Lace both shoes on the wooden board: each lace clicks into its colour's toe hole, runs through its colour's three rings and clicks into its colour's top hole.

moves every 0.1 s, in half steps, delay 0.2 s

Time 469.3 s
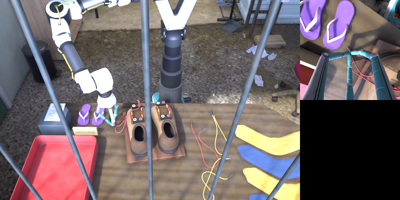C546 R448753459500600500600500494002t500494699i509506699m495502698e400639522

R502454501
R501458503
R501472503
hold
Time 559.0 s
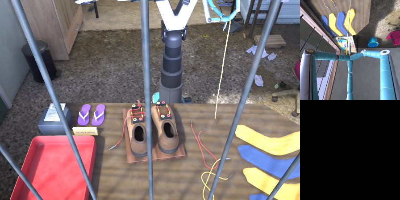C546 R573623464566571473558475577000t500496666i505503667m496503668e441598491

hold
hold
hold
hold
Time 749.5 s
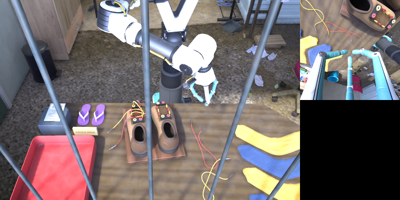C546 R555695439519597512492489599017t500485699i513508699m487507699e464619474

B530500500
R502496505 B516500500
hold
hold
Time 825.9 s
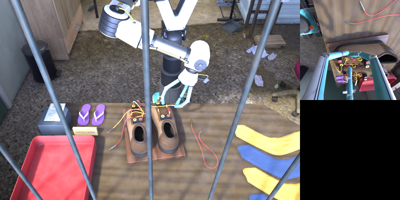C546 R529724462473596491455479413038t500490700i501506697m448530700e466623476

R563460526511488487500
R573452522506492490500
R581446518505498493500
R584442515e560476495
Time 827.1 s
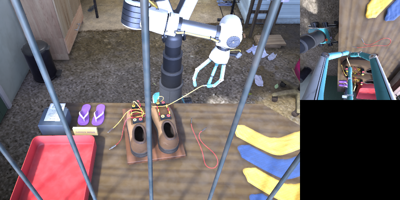C546 R567700472486599499459493409038t500490700i500506697m448530700e491614476

R587438514499504497500
R587438512499504497500
R587438512
R587438512500502496500
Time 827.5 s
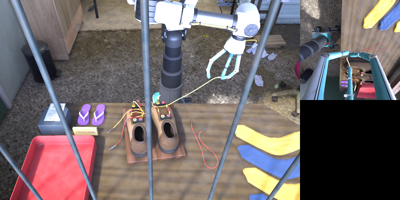C546 R581690474487599499457493410038t500490700i500506697m448530700e504610479

R585440514501502496500
R581442512500504496500
R567452511
R550464509
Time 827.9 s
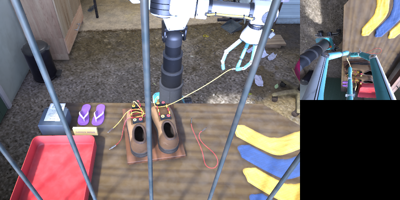C546 R596680476488599500456495411038t500490700i500506697m448530700e517607484

R529478507
hold
hold
hold
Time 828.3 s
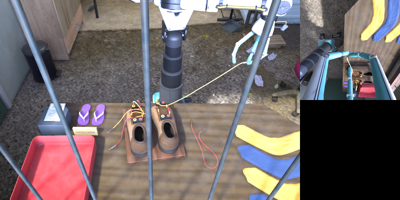C546 R604674477489599500455495411038t500490700i500506697m448530700e523605487

hold
hold
hold
hold
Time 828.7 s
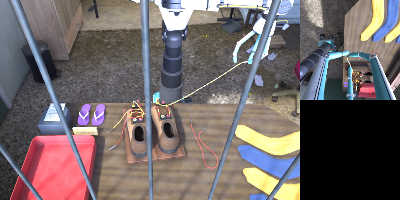C546 R604674477489599499455495411038t500490700i500506697m448530700e523605487

hold
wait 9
R489496496
R473490487499498502500
R445482470499494502500
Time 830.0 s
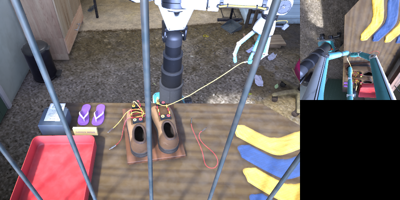C546 R604674477489599499455495411038t500490700i500506697m448530700e522605487

R419472454499490502500
R400466442499488504500
R387464437499488504500e407476481
R382462435499488504500
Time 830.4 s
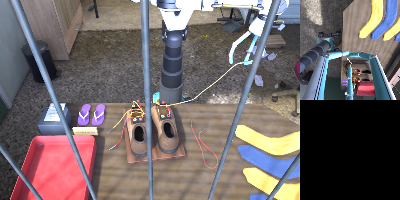C546 R594671471489599498458494410038t500490700i500506697m448530700e512603483

R380462434500486504500
R382462433500486506500
R385468436498486506500
R394480446498486506500
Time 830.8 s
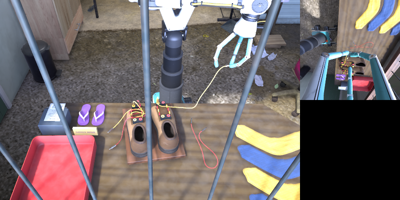C546 R574665459487599497465493407038t500490700i500506697m448530700e495600481

R406494459498486506500
R423518477498488506500
R438542493498488506500
R456568513498488506500
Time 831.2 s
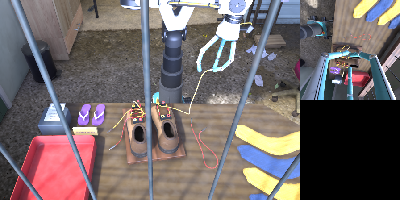C546 R556662449485599495473491404038t500490700i500506697m448530700e482599480

R469590529500486506500e461534491
R483608543500486506500e472540489
R491618550500486504500e479546488
R494624555499488504500
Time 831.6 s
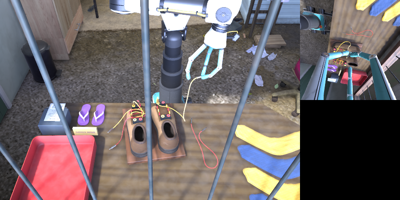C546 R548674451482598493480489403038t500490700i500506697m448530700e475604479

R493626557499488504500
R493626557499488504500
R495626558500486504500
R495624558500486504500
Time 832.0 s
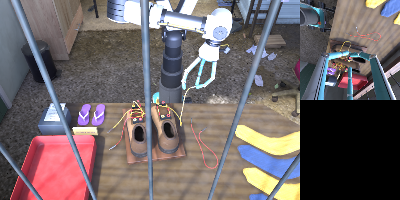C546 R547695459480598490488488401038t500490700i500506697m448530700e474613476

R495624556500486504500
R494622554500488504500
R494616549500490504500e520558493
R496600537499492502500e515546495
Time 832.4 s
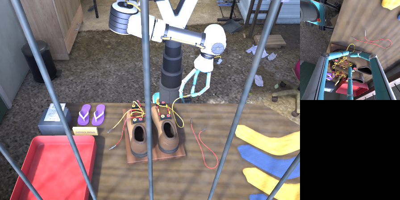C546 R545717468479597489496488401038t500490700i500506697m448530700e476623474

R500580523e508540497
R502564511501498498500
R503558508
R503556503501500498500
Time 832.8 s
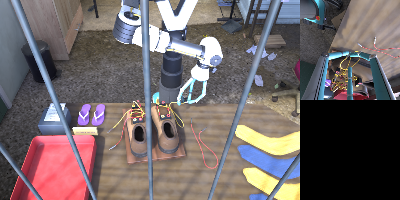C546 R544733473478597487501487401038t500490700i500506697m448530700e479631474

R505556504501500496500
R503556503
R503554503
R503548503501500498500
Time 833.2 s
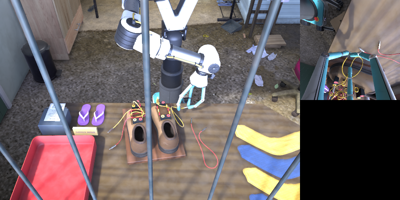C546 R545743474479597488501488401038t500490700i500506697m448530700e479637474

R503538503
R503522503
R501510503
hold
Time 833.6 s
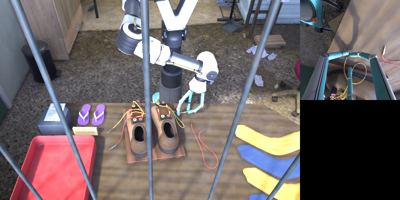C546 R545751474480597489500489401038t500490700i500506697m448530700e480642474

hold
Rt500492500i513506503m510494500
Rt500490499i514507502m518489500
Rt500491499i513507502m516491501
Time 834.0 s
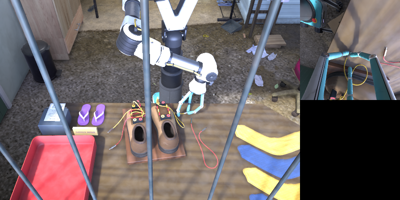C546 R545752474480597489500489401038t500490700i500506697m448530700e480642474

Rt500489500i506504501m514492501
Rt500493501i499501500m514493500
Rt500497503i496499500m514492500
Rt500504503i495498499m514492499
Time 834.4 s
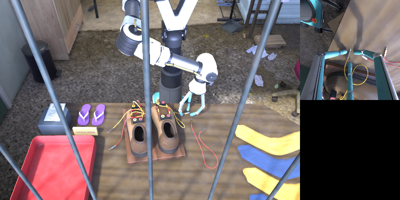C546 R545752474480597489500489401039t500479699i515513700m468518701e480642474

Rt500507503i498499499m511494499
Rt500508502
Rt500510500m503498500
Rt500508497
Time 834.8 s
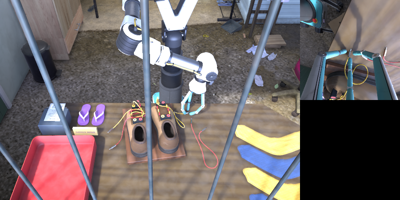C546 R545751475480597490501489401020t500483702i510512699m485509700e480642474

Rt500501496
Rt500493497
Rt500490499
Rt500495501i501498501
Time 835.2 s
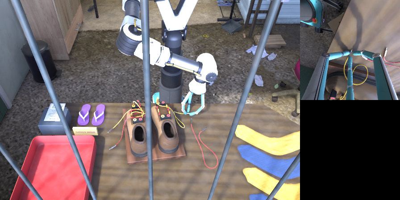C546 R545752474480597489500489401015t500490699i511512698m487508700e480642474

R502490501t500500501i502496501m503498499
R502480501t500510498i492490497m513493495
R498474499504496495500t500519493i480485490m523487489
R490474498510490485500t500519493i477486489m522487490
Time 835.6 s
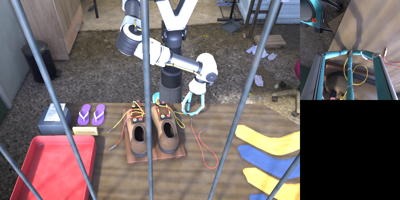C546 R545751474480597489500489401017t500484699i512509699m489507699e480641474

R482480495516484474500t500493503i507505503m491506504
R477488493519482469500i508506504m490506504
R481494493517484472500
R489498496i503502501m496502501
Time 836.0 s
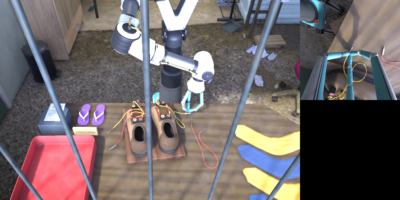C546 R544748474490599494506495400004t500490698i507504697m494503697e467640475

hold
hold
hold
hold
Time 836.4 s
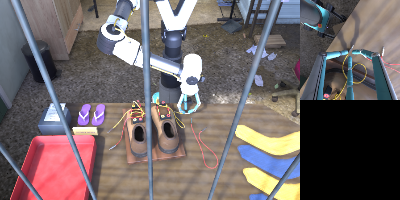C546 R542748473500600500511501401016t500486699i513507699m487507699e461642477

R503510503498502499500
R504522501498504499500
R503528503
R503524503
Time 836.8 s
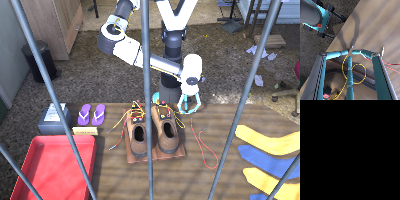C546 R543749473500600500511500401016t500486699i513507699m487507699e461643477

R501516503
hold
hold
Rt500502500i498499500m502499500
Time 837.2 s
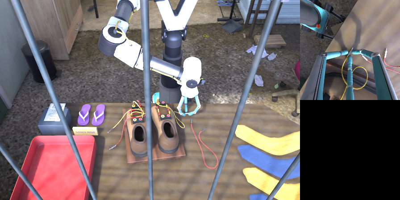C546 R543753473500600500509500400016t500486699i512507699m487507699e462645477

Rt500505500i496498500m504498500
hold
Rt500505500i496498500m504498500
Rt500499500i496498500m504498500
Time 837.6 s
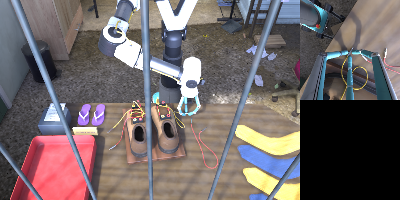C546 R543753473500600500509500400011t500488699i510506699m490506699e461645477

Rt500499500i496497500m499500500
Ri496497500
R501502503i496497500m498501500
Ri496497500
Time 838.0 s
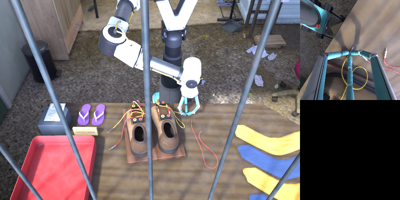C546 R543752473500600500509500400008t500488700i507504700m491505699e461645477

Rt500503499i496498499m504498499
Rt500508497i492495496m509495496
Rm509495497
hold
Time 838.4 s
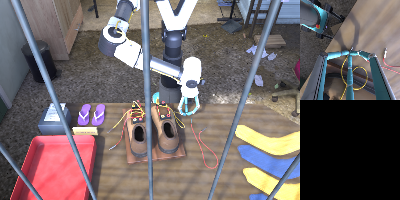C546 R543753473500600500509500400003t500489699i504504699m493504698e461645477

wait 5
R499498502
R499488502
R499474502
R502460501
R503454503
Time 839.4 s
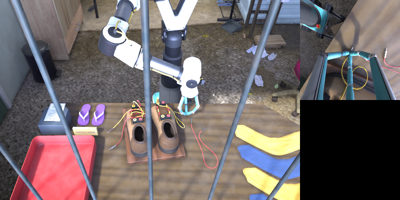C546 R543751473500600500509500400001t500491698i503503699m494504698e461644477

R503466503
hold
hold
hold
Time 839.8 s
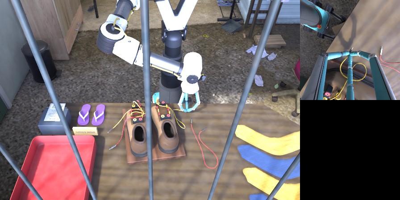C546 R543746473500600500509500400001t500491698i503503699m494504698e460641477

hold
R501476503500504500500
R501450503500510500500e487468501
R502410501500530500500
R502382501500552500500
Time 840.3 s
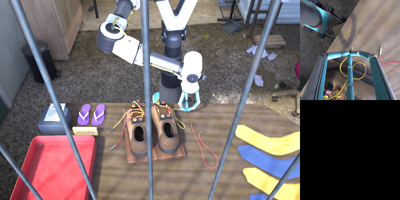C546 R543743473500600500507500400001t500491698i503503699m494504698e460639477

R502362501500570500500
R501354503502580501500
R503352503502584501500
R503352503502584501500e486418514
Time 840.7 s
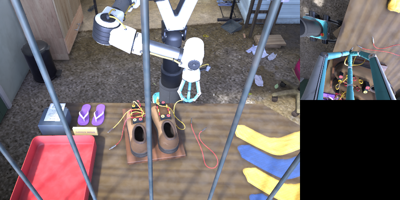C546 R543722473500600500473500404001t500491698i503503699m494504698e457628477

R503352503500584500500e487418516
R503350503500584500500e493418519
R501350503499586502500e492422521
R501350503501586503500e496422522
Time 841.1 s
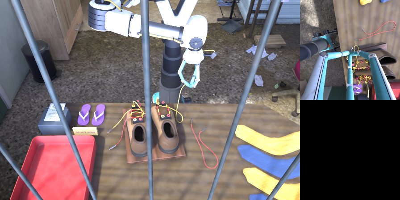C546 R543697473501600500431500428001t500491698i503503699m494504698e455614480

R503352503502586501500e499422525
R507356505502584501500e503422527
R518368514500584500500
R534384524500584500500
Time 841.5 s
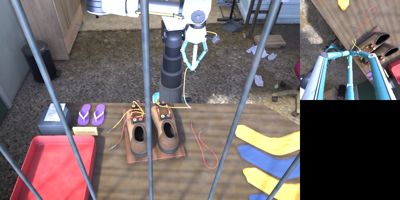C546 R543673473500600500405500470001t500491698i503503699m494504698e455601484

R556414539499582502500
R571440549499576502500
R567466548499560502500
R554482538500542500500
